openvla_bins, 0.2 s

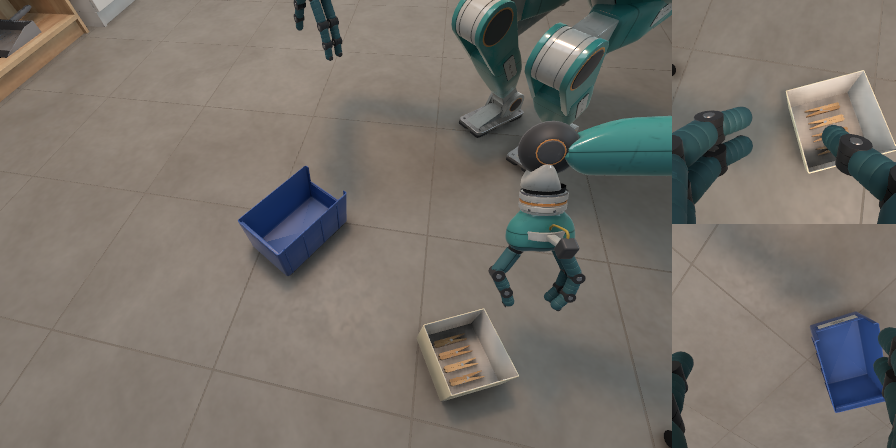R -44 -407 713, 6 55 83, 53 68 -50, 126, tips 0 -75 146, 12 74 147, -12 74 147. L 314 117 526, 11 94 33, -98 5 17, 49, tips 0 36 146, 12 -30 147, -12 -30 147. Camera 763, -6 -55 -83

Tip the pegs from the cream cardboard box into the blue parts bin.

128 128 128 128 128 128 255 128 128 128 128 128 128 128 128 128 128 155 151 110 110 113 85 128 125 128 128 127 128 128 127 128
